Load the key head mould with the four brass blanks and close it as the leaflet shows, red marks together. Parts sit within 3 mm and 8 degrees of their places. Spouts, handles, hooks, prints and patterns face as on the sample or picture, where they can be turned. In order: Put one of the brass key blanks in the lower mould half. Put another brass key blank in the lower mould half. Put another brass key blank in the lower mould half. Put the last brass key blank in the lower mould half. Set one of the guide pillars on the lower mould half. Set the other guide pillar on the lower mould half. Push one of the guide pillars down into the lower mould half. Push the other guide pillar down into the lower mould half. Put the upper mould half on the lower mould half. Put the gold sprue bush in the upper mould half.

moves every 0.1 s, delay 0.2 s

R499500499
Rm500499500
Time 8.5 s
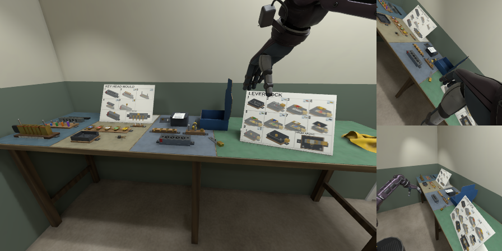C523 R544513345500600500486500599081t513490603i518589604m503590605r489590602l476588586e574500269 E492523

Ri498500500m500484499r500491501l500498501
Ri496500500m500463488r500464495l502480506
Ri496500500m501452468r502446473l505455497
Ri497500500m502463463r502456456l506448474
Rm502483472r502478462l504466460
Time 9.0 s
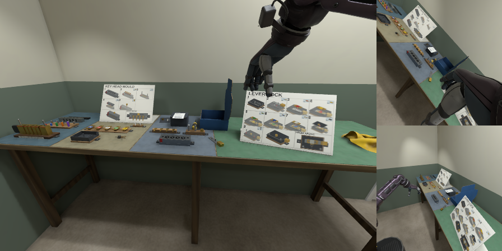C523 R544513345500600500486500599074t513490603i515589604m503563600r489567602l477577590e574500269 E492523

hold
Rm500499494l500499487
Rt500501500i500499500m500500496r500501495l500501495
R499497500t500508501i499491500r500501496
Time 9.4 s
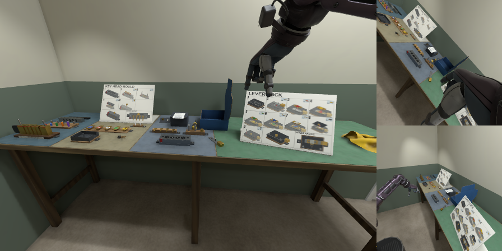C523 R544513345500600500486500599061t513489603i513589604m505537566r491533560l482533553e574500269 E492523

R499495500t500512496i500487494
R498494499t500515490i500485488
Rt500513487i500488488
Rt500511490i500490493
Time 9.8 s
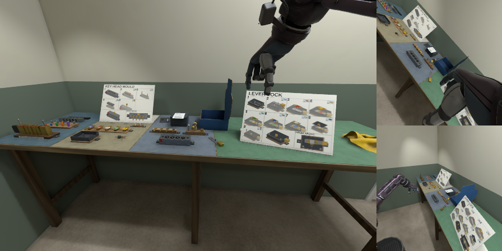C523 R544512345500600500486500599045t513499603i513577602m505537563r491534555l482533550e574500269 E492523

Rt501511494i501490497
Rt501510498i501491499
Rt501505499
Rt500502500i501495500
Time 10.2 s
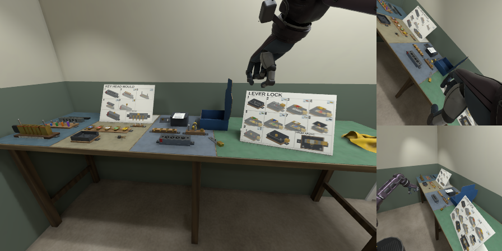C523 R544512345500600500486500599023t514514591i513563592m505537563r491534555l482533550e573500269 E492523

hold
Rt500501500i500498500
Rt500503500
Rt501504500
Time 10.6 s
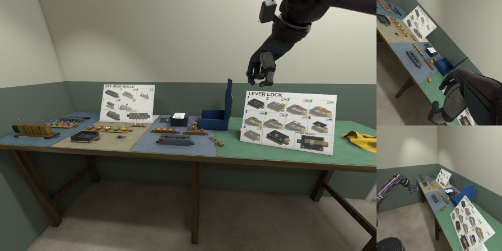C523 R544512345500600500486500599017t514518591i515557592m505537563r491534555l482533550e573500269 E492523

Rt500502499i500497499m500500499
Rt501507497i502491496m500500497r500500498l500500498
R498499499t500502499i500497499m500500499r500500499l501500500
R498497499t500500501i499503501m500500501r500500501
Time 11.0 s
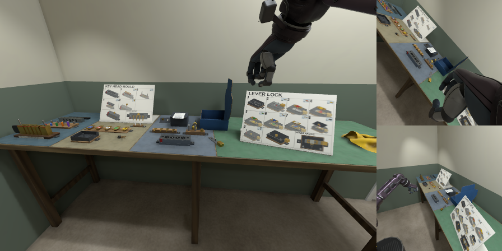C523 R544512345500600500486500599012t514521590i514555591m505537562r491534555l482533550e573500269 E492523

R499493499r500500501l500500501e500494500
R499489500e501489500
R499485500e502484500
R499482499e501481500
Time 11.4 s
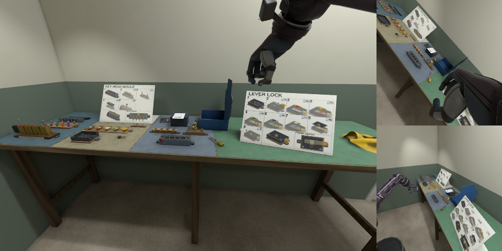C523 R543511345500600500486500599011t514523590i514556591m505536562r492534555l482533550e573500269 E492523

R499477499e500479500
R499473499e498477501
R498471499e497476501
R498473499e498476501
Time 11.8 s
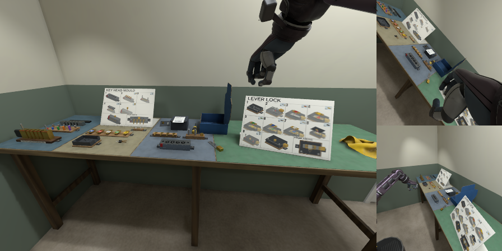C523 R544511345500600500486500599012t514522591i514557591m505537562r492534555l482533550e573501269 E492523

R499475500e500477500
R499477500e501477500
R499477500e501477500
R499477499e501477500
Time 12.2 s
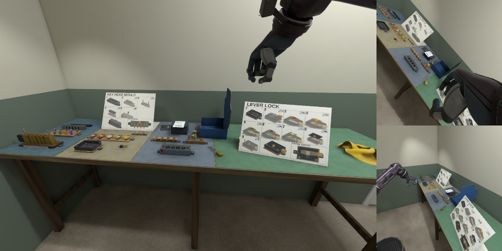C523 R543510345500600500486500599012t514522591i514557591m505537562r492534555l482533550e572500269 E492523

R499475499e500477500
R499476499e501477500
R499476499e500476500
R499477499e501477500
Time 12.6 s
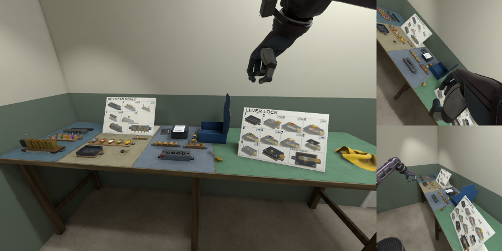C523 R543509345500600500486500599012t514522591i514557591m505537562r492534555l482533550e572500269 E492523

R499477499e501477500
R498477500e501477500
R498476500e500477500
R499476500e500477500
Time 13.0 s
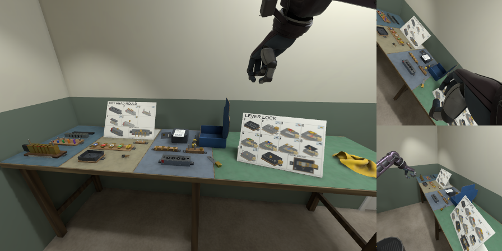C523 R543510345500600500486500599012t514522591i514557591m505537562r492534555l482533550e572500269 E492523

R499477499e501477500
R499476499e501477500
R499476499e501477500
R499476499e501477500
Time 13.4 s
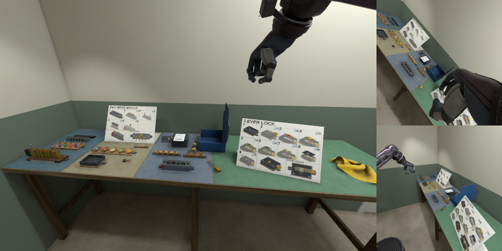C523 R543510345500600500486500599012t514522591i514557591m505537562r492534555l482533550e572500269 E492523

R498477499e501477500
R498476499e500477500
R499477499e501477500
R499477499e501477500
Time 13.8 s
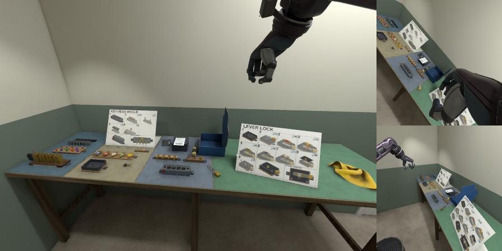C523 R543510345500600500486500599012t514522591i514557591m505537562r492534555l482533550e572500269 E492523

R499477499e501477500
R499477499e501478500
R498476500e500477500
R498475500e500476500
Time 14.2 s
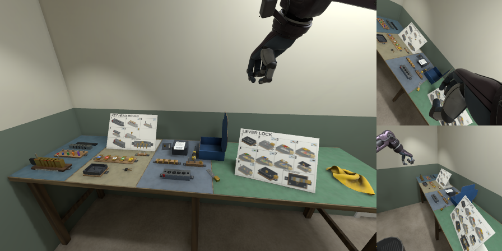C523 R543510345500600500486500599012t514522591i514557591m505537562r492534555l482533550e572500269 E492523

R498475499e500476500
R499477499e501477500
R499477499e501478500
R499478499e502478500
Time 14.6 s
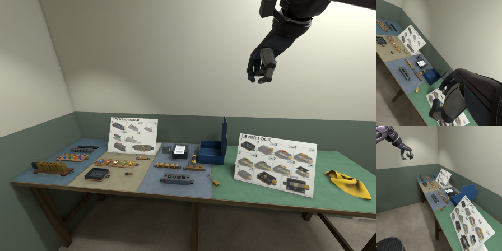C523 R543510345500600500486500599012t514522591i514557591m505537562r492534555l482533550e572500269 E492523

R499481499e504478499
R499485499e505481499
R499490499e503487499
R499494499e501494500
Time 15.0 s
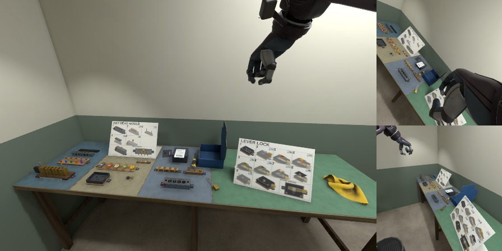C523 R543511345500600500486500599012t514522591i514557591m505537562r492534555l482533550e572501269 E492523

hold
hold
hold
hold
R500500499
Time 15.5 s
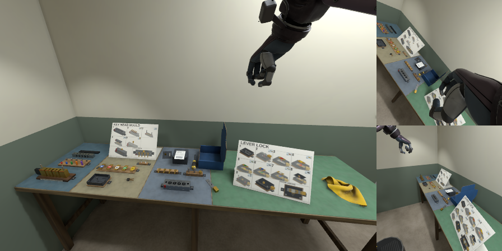C523 R543512345500600500486500599012t514522591i514557591m505537562r492534555l482533550e573500269 E492523

R504503500500500501500
R510508501499500503500
R517514502499500505500
R523520503498500506500e521512496
R528526503498500508500e525515494
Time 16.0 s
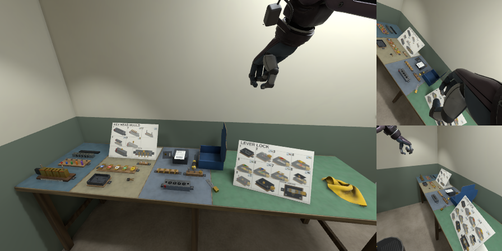C523 R546514345497600499486501599012t514522591i514557591m505537562r492534555l482533550e575501269 E492523

R531533501497500510500e529520493
R533541500496500512500e534526493
R533548499496500514500e536532492
R531556497496500516500e538537491
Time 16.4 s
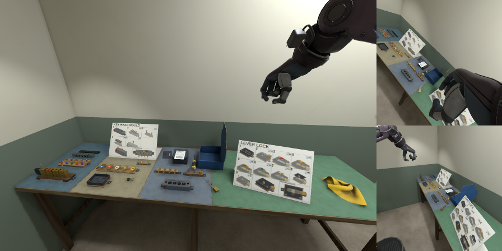C523 R557524346486599496486502599012t514522591i514557591m505537562r492534555l482533550e584507267 E492523

R527564495495500518500e539545489
R522569492495499520500e537550488
R515574489495499522500e535557487
R507579485496499524500e532565485
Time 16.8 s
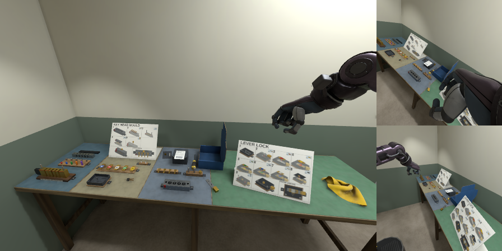C523 R568547345465593490485505599012t514522591i514557591m505537562r492534555l482533550e598521263 E492523

R498582483496499525500e527571483
R487581482497498525500e519573485
R473581481498497526500e510578487
R457577481499497526500
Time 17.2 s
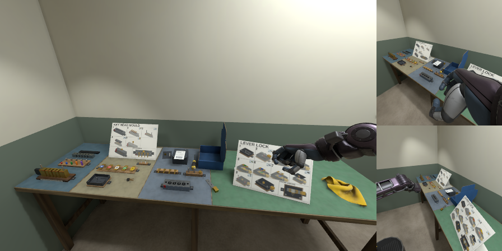C523 R569577339437577485482505598012t514522591i514557591m505537562r492534555l482533550e610544258 E492523

R440571480499495527500
R425562479500493526500e483584500
R413552480502491524500e473579507
R407545483506489518500e464570516
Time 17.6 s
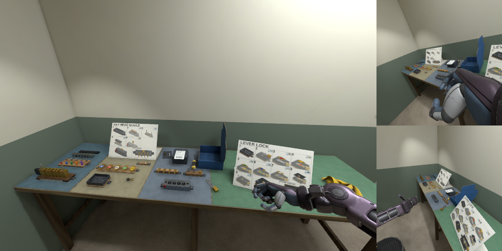C523 R551604332416550479476499597012t514522591i514557591m505537562r492534555l482533550e612574254 E492523

R406542489511485510500e457561527
R416541497516483498500e456543538
R429543504520481488500e459525545
R444543509523481481500e463510547
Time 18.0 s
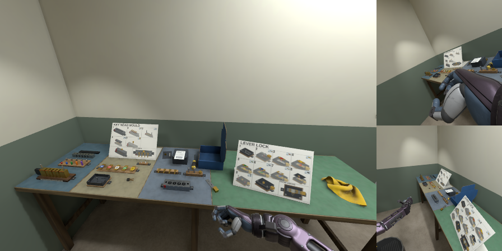C523 R517621326412534468461484591012t514522591i514557591m505537562r492534555l482533550e600603260 E492523

R456541512525480478500e466500547
R465538513526480476500e468492545
R473534515526480476500e470487542
R480529517525480476500e471483539
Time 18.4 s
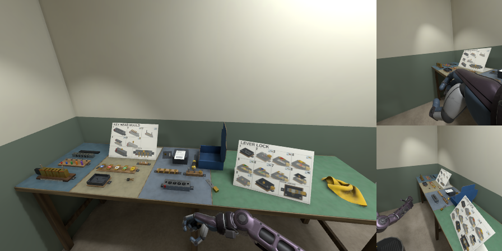C523 R496638328432563462434471570012t514522591i514557591m505537562r492534555l482533550e585609277 E492523

R486524519524481477500e473481535
R492519520522482478500e476479531
R497514521521484479500e478479527
R501510521519486481500e481480523
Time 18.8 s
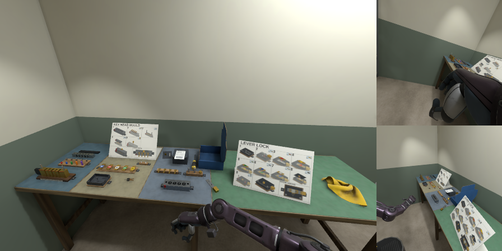C523 R490650335464590473412477541012t514522591i514557591m505537562r492534555l482533550e573604292 E492523

R502506520516488483500e484481518
R503503517513490486500e487484515
R503500514510492489500e490487511
R503500510507495493500e494491507
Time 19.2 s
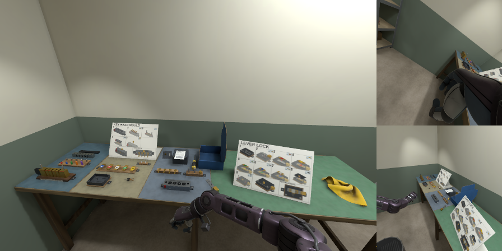C523 R491654344491599491402492520012t514522591i514557591m505537562r492534555l482533550e565597301 E492523

R501499505504497496500
R500499501
R499499499
hold
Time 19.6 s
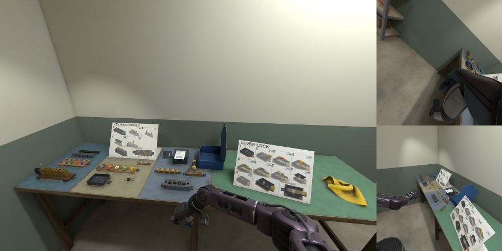C523 R493654348500600500401500513012t514522591i514557591m505537562r492534555l482533550e562592304 E492523

hold
B501500500
B505501500
B512503500
B521505500
B529507501
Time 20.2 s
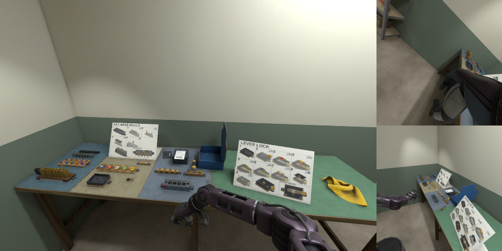C523 R493654349500600500401500512012t514522591i514557591m505537562r492534555l482533550e562592305 E492523

B537508501
B543510501
B549511501
B554513501
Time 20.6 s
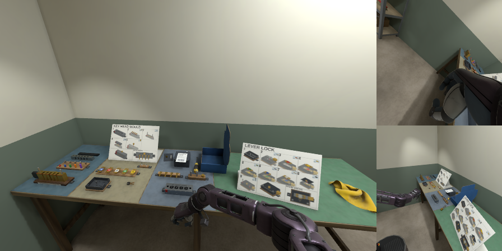C523 R493654348500600500401500512012t514522591i514557591m505537562r492534555l482533550e562592305 E492523

B559514502
B562515502
B566515502
B567515501
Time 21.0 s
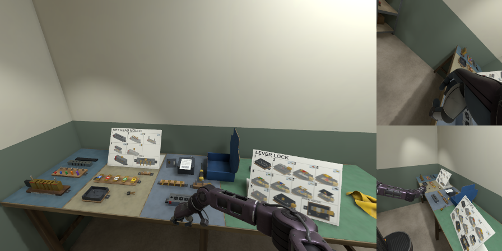C523 R493654348500600500401500512012t514522591i514557591m505537562r492534555l482533550e562592305 E492523

B568515501
B566516501
B566516502
B564515502
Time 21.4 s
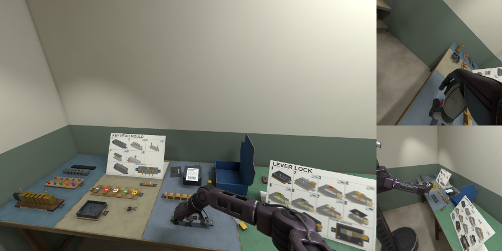C523 R493654348500600499401500512012t514522591i514557591m505537562r492534555l482533550e562592304 E492523

B561514502
B555513501
B550511501
B545510501
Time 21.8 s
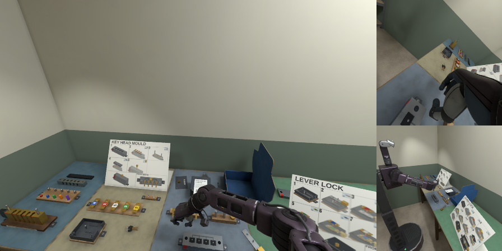C523 R493654348500600499401500512012t514522591i514557591m505537562r492534555l482533550e563592304 E492523

B539509501
B532507500
B524505500
B516504500
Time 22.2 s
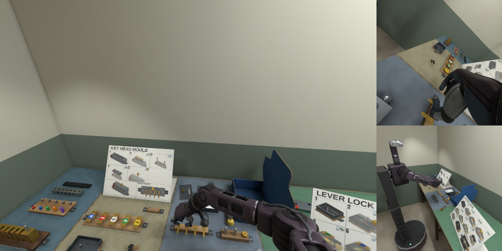C523 R493654348500600499401500513012t514522591i514557591m505537562r492534555l482533550e563592304 E492523

B508502501
hold
hold
hold
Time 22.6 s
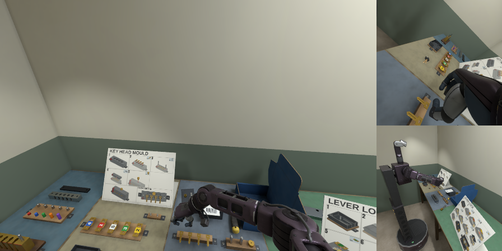C523 R493654348500600499401500512012t514522591i514557591m505537562r492534555l482533550e563592303 E492523

hold
hold
hold
hold
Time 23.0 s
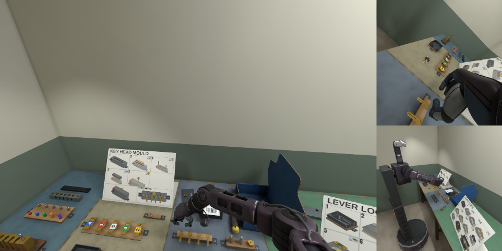C523 R493654348500600500401500512012t514522591i514557591m505537562r492534555l482533550e562592305 E492523

hold
E495512
E485539
E472573
E462600
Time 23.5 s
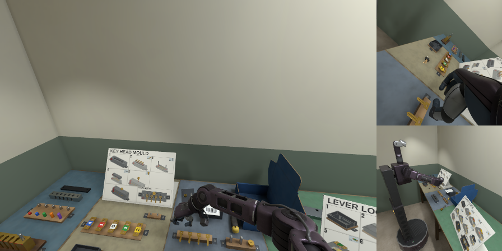C523 R492654348500600500401500512012t514522591i514557591m505537562r492534555l482533550e562592305 E492523

E457612
E460604
E471575
hold
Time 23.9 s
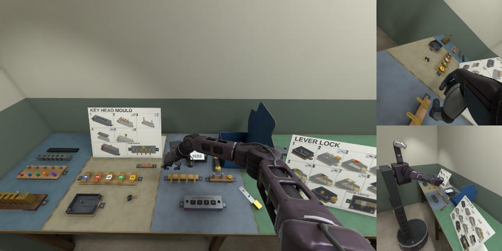C543 R477647349500600500400500499012t514522591i514557591m505537562r492534555l482533550e551585315 E484543

hold
hold
hold
hold
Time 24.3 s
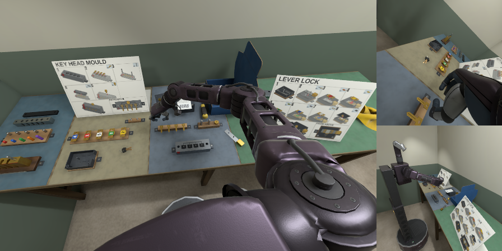C558 R465642350500600500401500489012t514522591i514557591m505537562r492534555l482533550e543580323 E479558

hold
R499501499
R498509501
R496519504
R494530508
R493535510
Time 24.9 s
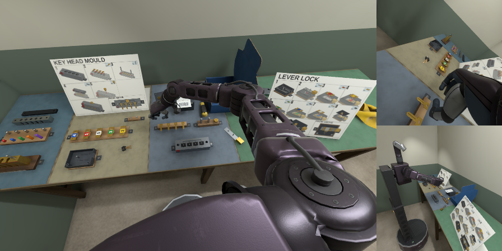C558 R464643350500600499401500489012t514522591i514557591m505537562r492534555l482533550e542581323 E479558

R494533508501500500500
R496524505
R498512503
R499504500
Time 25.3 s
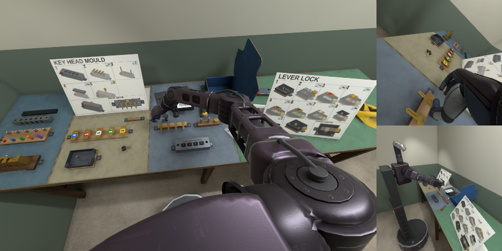C558 R462655353500600499401500489012t514522591i514557591m505537562r492534555l482533550e533587320 E479558

hold
hold
hold
hold
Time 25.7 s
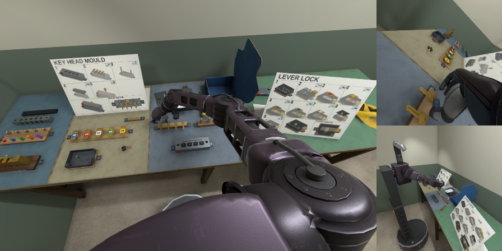C558 R462659354500600500401500489012t514522591i514557591m505537562r492534555l482533550e530589319 E479558

R499506500
R499512500
R499514499
R500510499
R500507499
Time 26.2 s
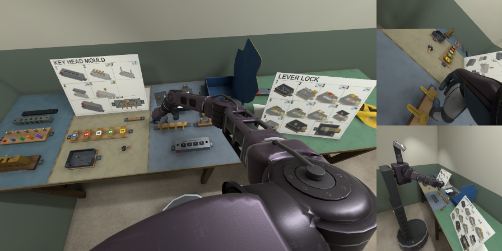C558 R462661355500600500401500489012t514522591i514557591m505537562r492534555l482533550e528590318 E479558

R500505499
R499503499
hold
hold
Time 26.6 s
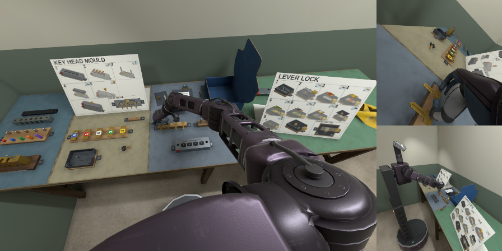C558 R462664355500600500401500489012t514522591i514557591m505537562r492534555l482533550e526592317 E479558

hold
Ri500501501
Rt500505500i500496501
hold
R500500499i500495500
Ri500495500
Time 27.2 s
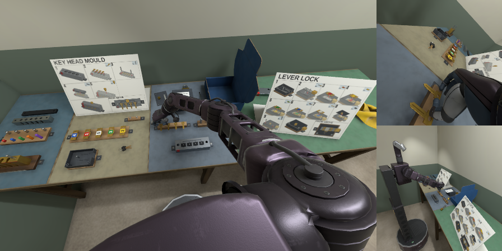C558 R462664355500600500401500489009t514524591i514555592m505537562r492534555l482533550e525592317 E479558

Rt500501500i500495500
R500500499t500498499i500498499
Rt501502498i501496498m500500498r500500498l501500499
Rt501506496i501494496m500500497l501500498
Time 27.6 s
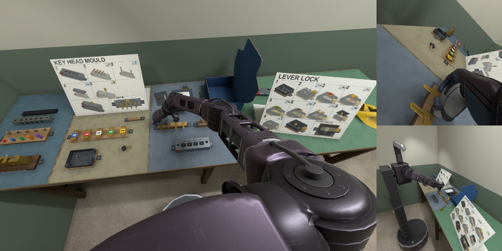C558 R462664355500600500401500489006t514526591i515551592m505537562r492534555l482533550e526592317 E479558

Rr500500497
Rt500508497i501493497m500500497l500500498
Rm500500497r500500498l500500498
Rr500500498
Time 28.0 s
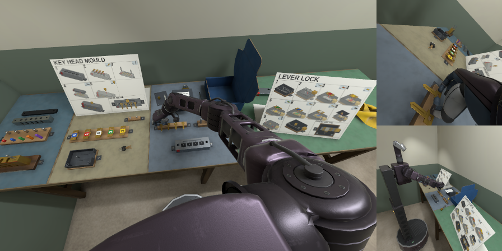C558 R462664355500600500401500489006t515525590i515551591m505537560r492534553l482533548e526592317 E479558

Rm500500497r500500498l501500498
hold
R500497499t501508497m500500498r500500498l500501498
R501491498m500500498r500500498
R506484493
